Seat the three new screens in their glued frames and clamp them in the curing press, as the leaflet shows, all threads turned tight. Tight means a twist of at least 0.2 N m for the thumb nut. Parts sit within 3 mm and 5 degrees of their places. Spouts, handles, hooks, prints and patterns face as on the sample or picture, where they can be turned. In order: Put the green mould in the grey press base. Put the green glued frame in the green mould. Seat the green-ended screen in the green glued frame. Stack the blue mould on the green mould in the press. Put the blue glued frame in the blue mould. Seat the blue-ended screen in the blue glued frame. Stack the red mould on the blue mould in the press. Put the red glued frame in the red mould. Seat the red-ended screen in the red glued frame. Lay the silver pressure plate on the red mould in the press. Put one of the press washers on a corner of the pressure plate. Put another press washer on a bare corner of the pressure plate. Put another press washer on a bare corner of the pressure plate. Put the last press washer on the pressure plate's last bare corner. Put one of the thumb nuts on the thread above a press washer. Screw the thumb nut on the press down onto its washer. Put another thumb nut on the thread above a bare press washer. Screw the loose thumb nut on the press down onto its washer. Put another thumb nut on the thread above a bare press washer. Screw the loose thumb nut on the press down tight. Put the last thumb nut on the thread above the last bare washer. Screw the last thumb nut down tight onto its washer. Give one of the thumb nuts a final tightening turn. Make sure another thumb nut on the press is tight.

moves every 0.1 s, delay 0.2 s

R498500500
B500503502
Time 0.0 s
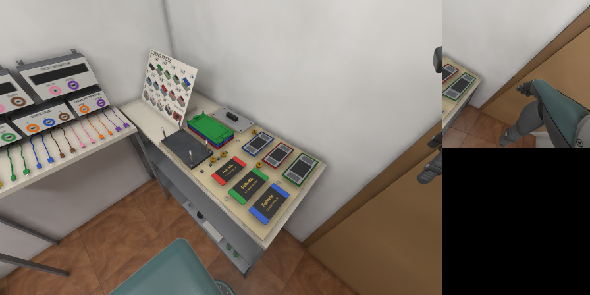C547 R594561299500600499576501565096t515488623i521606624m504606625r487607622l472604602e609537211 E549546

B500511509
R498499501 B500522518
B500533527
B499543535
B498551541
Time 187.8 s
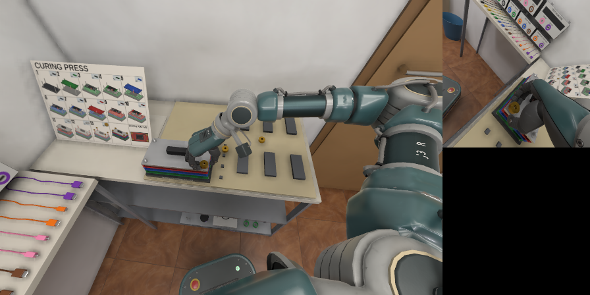C554 R486617321500600500405500470030t515524624i524569625m507569625r490540566l479539559e587559314 E483553

R499499499501444499500t500503500i500496500m500496500
R498500499500441500500t500504500m500495500
R499500499500440499500i499495500m500495500
R499500499501440499500t500503500m500501500e448497518
R499499500501459499500t500501500i500499500m500499499
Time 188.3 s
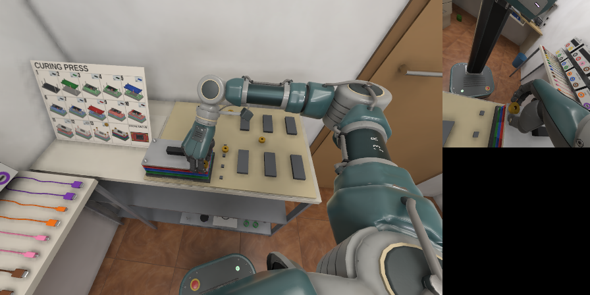C554 R486617320500600500477500403023t515528624i524566625m507566625r490540566l479539559e566564324 E483553

R500500499501505499500t501507498i500497499m500496498r500500498l500500498
R502500499501543500500t501513497i499493498m499492498r500500497
R502500499500557501500t501514496m499493498l501500497e550501482
R501500499500559500500t503514496i499493498m499493497r500500497
R500500498500560500500t504513496m500492497r500500497l501501497e549494476
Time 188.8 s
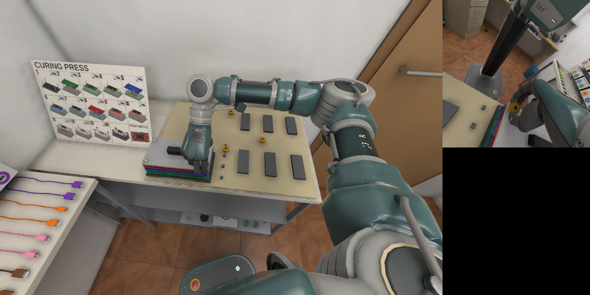C554 R487617320500600501471501404020t513530624i524565625m506565625r490540564l479539558e565564325 E483553

R500499498500557501500r500500497
R500499498500550502500r500500497l500500498
R500499498500544501500r500500497l500500498
R500499498500541501500
R499499497500540501500
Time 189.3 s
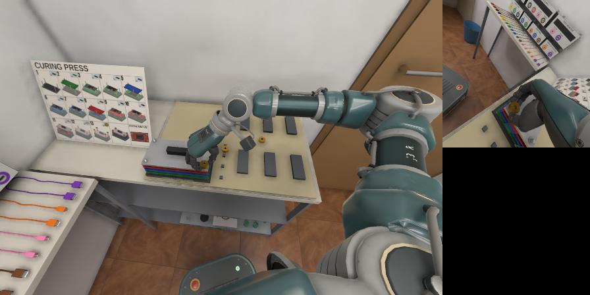C554 R486617320500600500402500482019t514531623i524565625m506565625r491540559l479539554e589561312 E483553

R499499497500540501500t503512497i498492498r499501499l500501499
R499499497500540500500
R499499497500542500500
R498499498501544501500t502511497r500501499l500501499
R498499498501549501500
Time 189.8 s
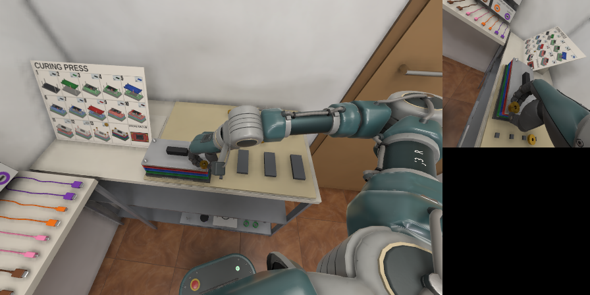C554 R487617320500600500411500547019t515531624i524565625m506565625r490541558l479541552e591562310 E483553

R498499498500555500500t501510497i499493498m500493498
R498499498500556500500t500505499i499497499m500497499e440519527
R498499499501554500500t499500500i500501500m500501500r500499501l500499501
R498499498502533500500t500499500e461494516
R499499498501491499500t501499500i500502500m500502500e506472503
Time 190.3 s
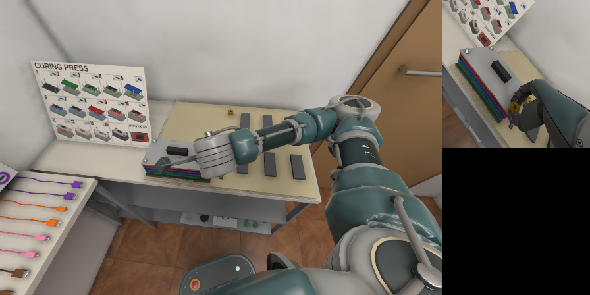C554 R486617320500600500496500600021t514529624i524565625m506565625r490541557l478541551e565574323 E483553

R500499499500459499500t501498500i500503500m500502500
R502499498500445500500m500503500
R501499499501443500500
R499499499501448500500t500498500m500501500r500500502l501500502
R498499499500453500500
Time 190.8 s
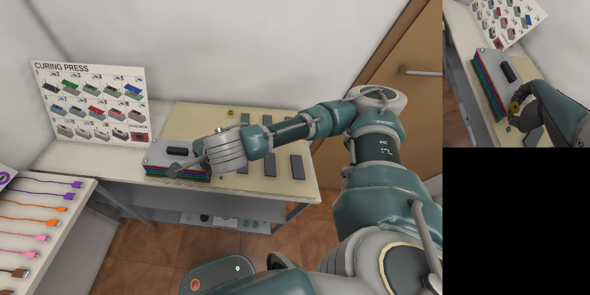C554 R487617320500600500447500585027t515527624i524569625m506568625r490540558l478540552e577564319 E483553

R499499499500456501500
R499499500500460501500t500499500r500500503l500499503
R499499500500462501500r500500504l500498503
R499499500500463501500
R499499500501462500500t500499500r500500502l500500502
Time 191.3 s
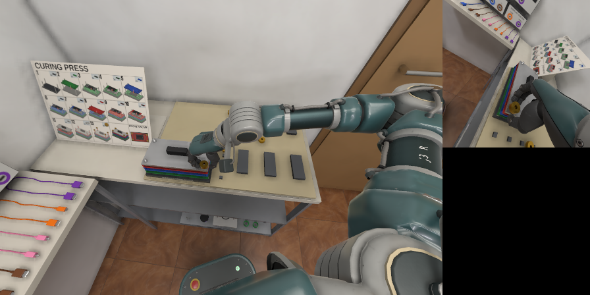C554 R486617320500600500401500511029t515525624i524569625m506569625r490540562l478539556e591557311 E483553

R499500499501461500500r500500502l501500502e485512510
R499500499500457500500r500500502
R500500499500450499500r500500502l500500502
R499499499500444499500t500504500i500495500m500496500
R498500499500441499500m500495500
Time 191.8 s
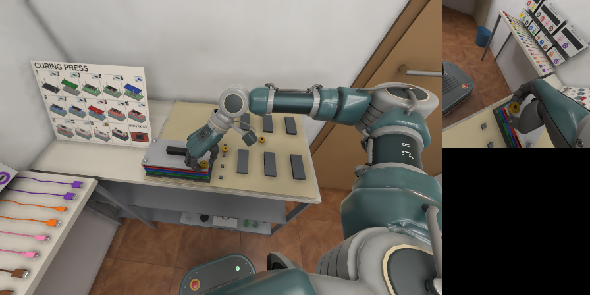C554 R486617320500600501416500446030t515524624i524569625m506569625r490540565l479539559e585561315 E483553

R498500499500440499500i500495500m500495500
R499500499500441499500t500501500i500499500m500499500e450499517
R500500499501450499500t500503499i500497499m500498499r500500499l501500499
R500499499501473499500t501510498i499494498m500496498r500500497l501500497
Rt501513497i499493498m500494498
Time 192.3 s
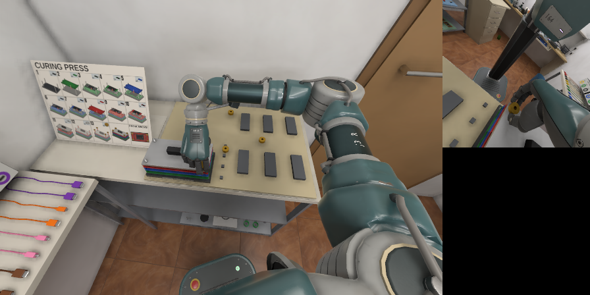C554 R486617320500600500508500400023t515528624i524565626m506565626r490540566l478539560e560564326 E483553

R500500500500499500500t500510497i499495498m500496498r500500497l501500497
Rt500511497i499493498m500494498r500500497l501501497
Rt501512496m500493497r500500497
R500499499501509500500t501512497m500493498r500500497l500500498
R500499499501532500500r500500497l500500498e525500494
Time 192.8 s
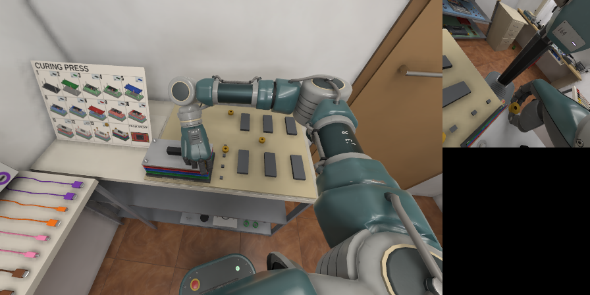C554 R486617320500600500523500403020t515530624i524564625m506564625r490540561l479540555e555564328 E483553

R501500499500551500500t501510498l500500498
R501500499500558501500m500494498r500501498l500501498e551500482
R500500499500559501500t503511497m500493497
R500500499500559501500t504512496m500492497l500501499
R500499499500557501500t504511497r499501499l500501499e542493476
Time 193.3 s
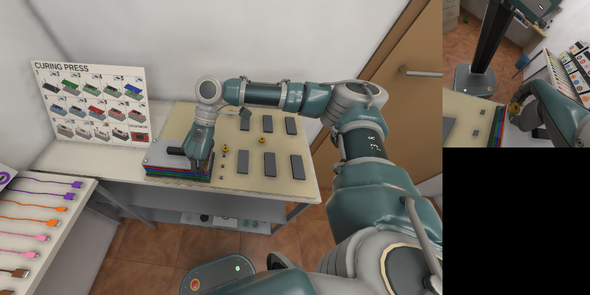C554 R486617320500600501450501413020t513530624i524564625m506565625r491540558l479540552e570564323 E483553

R500499498500550501500t503511497
R500499498500544501500r499501499l500501499
R500499498500541501500
R499499498500540501500
R499499498500539500500r500502499
